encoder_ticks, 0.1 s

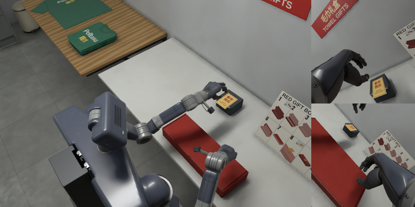R joints 44 37 -52 115 31 -88 9, 496 -156 178, 13 5 -99, 94 33 14, 26, tips 15 27 125, 24 67 125, 6 68 125, -10 40 66, -21 39 60. L joints -1 44 -18 76 -20 -46 33, 737 110 253, 67 1 -75, -74 -7 -67, 25, tips 15 -27 124, 23 -67 126, 6 -67 126, -10 -40 66, -21 -39 60. Torso joints 582. Base. Camera -102 -600 1382, 34 58 -74, 81 -58 -7
2544,2465,1454,3360,2401,1047,2153,26,15,27,125,24,67,125,6,68,125,-10,40,66,-21,39,60,2037,2550,1839,2918,1823,1526,2423,25,15,-27,124,23,-67,126,6,-67,126,-10,-40,66,-21,-39,60,582,0,0,2048

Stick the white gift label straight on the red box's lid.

2544,2465,1454,3360,2400,1048,2153,26,15,26,125,24,68,126,6,68,125,-10,40,65,-21,39,60,2110,2565,1708,2896,1821,1546,2524,25,15,-27,124,23,-67,126,6,-67,126,-10,-40,67,-21,-39,59,582,0,0,2048
